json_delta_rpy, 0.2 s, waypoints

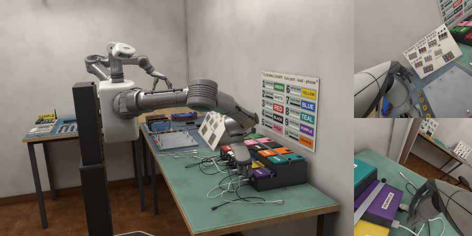R 540 -426 65, 8 15 -98, -17 -97 -16, 0, tips 18 40 122, 22 53 123, 7 48 68, -11 47 61. L 355 448 333, 0 0 -100, -100 0 0, 104, tips 9 10 133, 25 -112 135, 6 -113 135, -11 -113 131. Base. Camera -4 -1508 633, 22 95 -24, 97 -24 -5

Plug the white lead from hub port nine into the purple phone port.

{"right": {"position": {"x": 4.7, "y": 0.4, "z": 0.5}, "rotation": {"roll": 0.0, "pitch": -0.1, "yaw": 0.1}, "thumb": {"thumb_x": 0.9, "thumb_y": 7.8, "thumb_z": -2.7}, "index": {"index_x": 0.0, "index_y": -7.7, "index_z": -4.8}, "middle": {"middle_x": -0.1, "middle_y": 0.0, "middle_z": 0.6}, "ring": {"ring_x": 0.0, "ring_y": -0.8, "ring_z": 0.9}}, "left": {"position": {"x": 0.4, "y": -0.7, "z": 0.2}}, "base": {"forward": -0.1, "left": 0.0, "turn_left": 0.0}}
